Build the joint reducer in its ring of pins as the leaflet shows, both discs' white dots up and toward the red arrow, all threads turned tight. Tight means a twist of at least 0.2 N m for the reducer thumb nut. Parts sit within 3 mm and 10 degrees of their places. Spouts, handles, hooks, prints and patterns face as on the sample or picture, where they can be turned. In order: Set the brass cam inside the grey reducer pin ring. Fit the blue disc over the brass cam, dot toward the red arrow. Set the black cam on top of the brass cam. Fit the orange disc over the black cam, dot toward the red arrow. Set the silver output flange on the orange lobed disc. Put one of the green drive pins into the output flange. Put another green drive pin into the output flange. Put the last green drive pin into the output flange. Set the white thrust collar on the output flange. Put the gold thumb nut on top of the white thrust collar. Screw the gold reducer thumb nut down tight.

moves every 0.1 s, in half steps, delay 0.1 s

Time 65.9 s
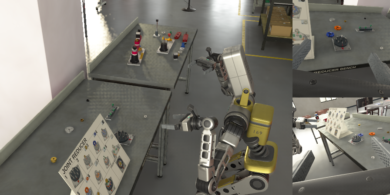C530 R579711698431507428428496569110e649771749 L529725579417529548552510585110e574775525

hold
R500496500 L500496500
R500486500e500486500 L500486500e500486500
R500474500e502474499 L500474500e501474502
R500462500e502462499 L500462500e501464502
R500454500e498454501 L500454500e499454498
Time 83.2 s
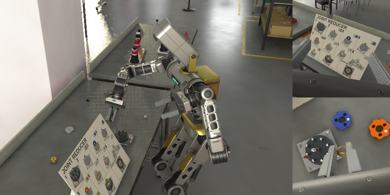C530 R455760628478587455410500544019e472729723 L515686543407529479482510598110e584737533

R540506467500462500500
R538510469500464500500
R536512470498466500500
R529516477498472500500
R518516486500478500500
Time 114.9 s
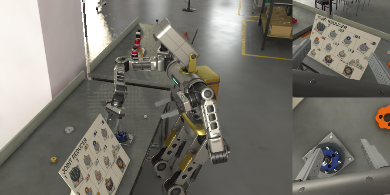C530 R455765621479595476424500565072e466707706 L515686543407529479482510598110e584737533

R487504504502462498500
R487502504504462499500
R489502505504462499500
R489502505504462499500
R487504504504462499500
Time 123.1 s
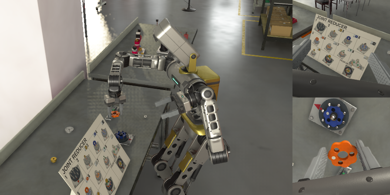C530 R461749626500600501409500459055e466696698 L515686543407529479482510598110e584737533

R521520462498538500500
R516530468500538500500
R513538473500538500500
R510542481500536500500
R505546489500536500500
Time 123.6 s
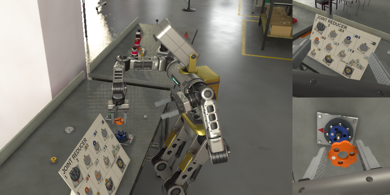C530 R466756617500600500400500494055e467698689 L515687543407529479482510598110e584737533

R503548492500536500500
R500544496500534500500
R498542498500526500500
R498538500
R500528500500504502500
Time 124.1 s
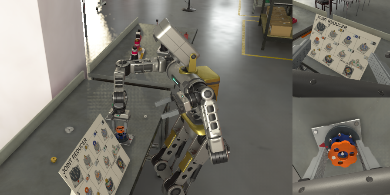C530 R467768615500600501403500525055e468704686 L515686543407529479482510598110e584737533

hold
R502502500
R500500500
hold
R500500500500500498500
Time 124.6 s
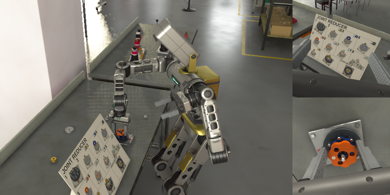C530 R467772615499600501404499526055e468706686 L515686543407529479482510598110e584737533

R500502498
R500504498500500498500
R500506500
R500508500
R500510500
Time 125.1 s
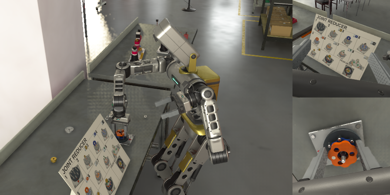C530 R467773615501600501404501526055e468707686 L515686543407529479482510598110e584737533

R500508500
R500508500
R498508500
R500508500
R500506500
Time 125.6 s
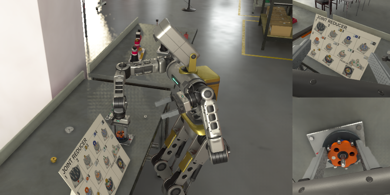C530 R467775615501600501404501527055e468708686 L515686543407529479482510598110e584737533

R500504500
hold
hold
R500502500500500500510
R500502500500500500506
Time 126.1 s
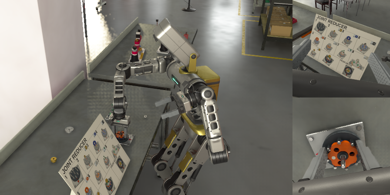C530 R467776615501600501404501527058e468708685 L515686543407529479482510598110e584737533

hold
hold
R500488500
R500468500
R480460499496506501500
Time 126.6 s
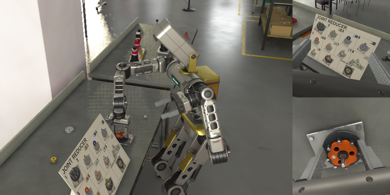C530 R467774615501600501404501527061e468708685 L515687543407529479482510598110e584737533

R444468495487514504500
R414482493483522506505
R398494491481526508500
R390502494481528510500
R387506498480528512500
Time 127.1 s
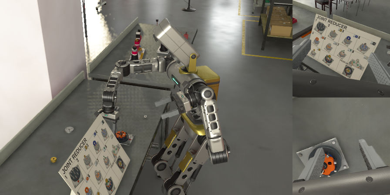C530 R448768613495599488410500543066e467706689 L515686543407529479482510598110e584737533

R388506506480530512500
R391504517480530514500
R394504529482528516500
R396502541482528516500
R401500552484528516500
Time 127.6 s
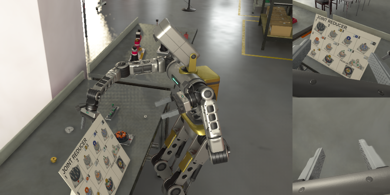C530 R418770617478594475424500565066e467710692 L515686543407529479482510598110e584737533

R406500561484528518500
R412502561486528518500e499502538
R418504560488528517500
R433506548490522515500
R456514533493516511500
